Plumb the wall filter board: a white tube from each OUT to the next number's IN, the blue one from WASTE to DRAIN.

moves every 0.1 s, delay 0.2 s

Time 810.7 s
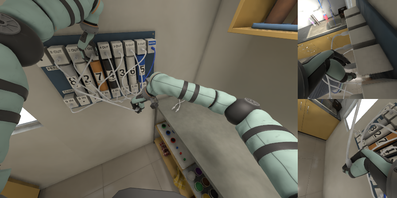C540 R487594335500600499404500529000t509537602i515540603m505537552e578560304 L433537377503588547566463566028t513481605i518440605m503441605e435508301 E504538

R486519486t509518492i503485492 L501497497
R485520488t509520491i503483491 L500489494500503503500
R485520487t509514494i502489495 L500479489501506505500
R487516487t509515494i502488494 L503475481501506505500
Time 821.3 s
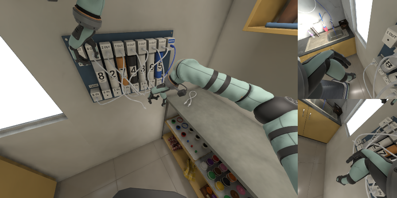C539 R511581339499600499404499527031t513509604i513569605m505536562e595553299 L449530343501588547577469556025t513479605i518442605m504442606e418491281 E504538

L500534489496490477500
L502534489496490477500
L503534489495490477500
L503536489495490476500
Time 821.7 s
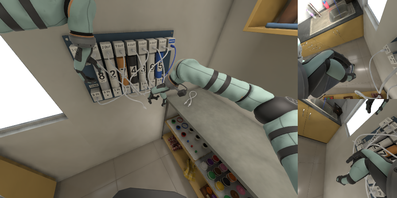C539 R511581339499600499404500527031t513509604i513569605m505536562e596553299 L450546339525586544554450568025t513479605i518442605m504442606e403505284 E504538

L504537490495490475500
L504538492495489475500
L505538495496489475500
L507537497496490476500
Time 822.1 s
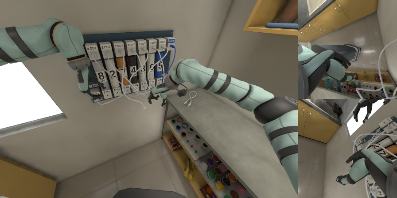C539 R511581339499600499404499527031t513509604i513569605m505536562e595553299 L452562335547576544522441577025t513479605i518442605m504442606e389520281 E504538

L509536500496490476500
L511535503496490477500
L513533506496491478500
L514533509497491479500e498524505
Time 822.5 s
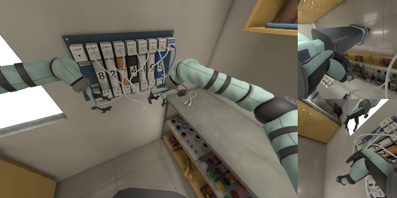C539 R511581339499600499404500527031t513509604i513569605m505536562e596553299 L456578334565558549488444582025t513479605i518442605m504442606e381532276 E504538

L514532513497491480500
L515531515497491480500
L518531518497491481500
L520532521497491481500
